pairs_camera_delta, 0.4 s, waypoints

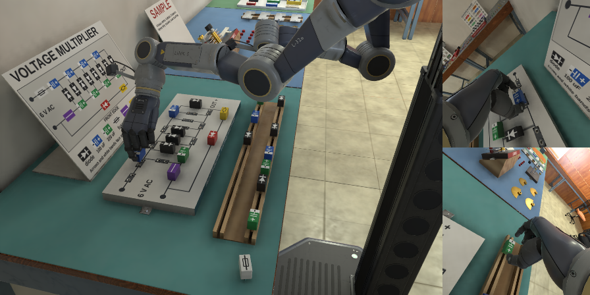R 131 -187 1184, 0 82 57, 24 -55 80, 29, tips 16 16 124, 15 78 125, 7 44 74, -10 40 66, -21 39 60. L -203 9 908, 0 83 56, 23 -55 80, 18, tips 15 -24 124, 15 -70 126, 7 -45 62, -10 -43 56, -22 -42 51. Base. Camera 583, 0 -82 -57

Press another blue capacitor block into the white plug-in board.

R: position x=+0 y=+0 z=+0 grip=-1 thumb thumb_x=+0 thumb_y=-1 thumb_z=+0 index index_x=+0 index_y=+0 index_z=+0 middle middle_x=+0 middle_y=+0 middle_z=+0 ring ring_x=+0 ring_y=+0 ring_z=+0 little little_x=-1 little_y=+0 little_z=-1 | L: position x=+0 y=+6 z=+5 rotation rx=-0.9 ry=+0.3 rz=+0.2 grip=-15 thumb thumb_x=+1 thumb_y=-15 thumb_z=-4 index index_x=+2 index_y=+15 index_z=-3 middle middle_x=+0 middle_y=+0 middle_z=+0 ring ring_x=+0 ring_y=+0 ring_z=+0 little little_x=+0 little_y=+0 little_z=+0 | base forward=+0 left=+0 turn_left=+0.0
